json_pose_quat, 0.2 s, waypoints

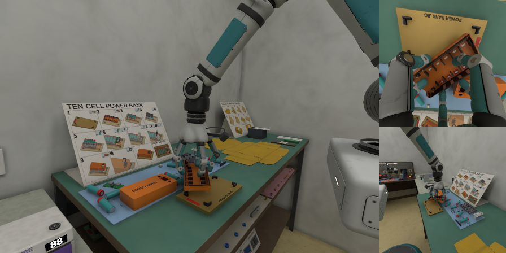R 517 29 75, 0 0 -100, 81 58 0, 81, tips 0 -50 147, 42 -14 146, 27 37 146, -29 39 146, -41 -14 146. Base. Camera 221 526 305, 53 -83 -16, -84 -54 3
{"arm": {"position": [0.517, 0.029, 0.075], "rotation": [0.001, 0.458, 0.889, 0.000], "gripper": 0.081, "thumb": [0.000, -0.050, 0.147], "index": [0.042, -0.014, 0.146], "middle": [0.027, 0.037, 0.146], "ring": [-0.029, 0.039, 0.146], "little": [-0.041, -0.014, 0.146]}, "base": [0.000, 0.000, 0.000]}

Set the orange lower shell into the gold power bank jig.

{"arm": {"position": [0.485, 0.021, 0.075], "rotation": [-0.003, 0.619, 0.785, 0.001], "gripper": 0.066, "thumb": [0.000, -0.044, 0.146], "index": [0.042, -0.014, 0.145], "middle": [0.027, 0.035, 0.146], "ring": [-0.027, 0.034, 0.145], "little": [-0.041, -0.013, 0.146]}}
